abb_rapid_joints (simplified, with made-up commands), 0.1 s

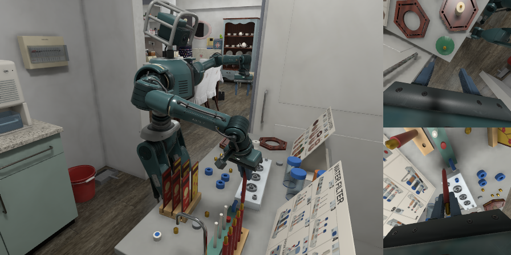R joints 104 64 -120 71 125 -67 -72, 523 -422 1009, 15 37 -92, -93 36 -1, 13. L joints 130 77 -119 120 -77 95 -38, 359 341 1113, 0 0 -100, -98 -18 0, 60. Torso joints 465. Base. Camera 592 -1092 1436, -35 86 -37, 93 38 1
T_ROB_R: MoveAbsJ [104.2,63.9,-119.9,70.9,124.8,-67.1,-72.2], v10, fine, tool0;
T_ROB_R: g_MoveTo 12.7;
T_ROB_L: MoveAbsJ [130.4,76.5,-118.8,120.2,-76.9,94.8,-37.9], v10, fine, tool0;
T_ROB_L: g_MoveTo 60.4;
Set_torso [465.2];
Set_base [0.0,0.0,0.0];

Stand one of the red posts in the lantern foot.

T_ROB_R: MoveAbsJ [106.5,65.0,-119.4,83.6,119.8,-63.4,-60.5], v600, fine, tool0;
T_ROB_R: g_MoveTo 0.0;
Set_base [-0.1,0.0,0.0];
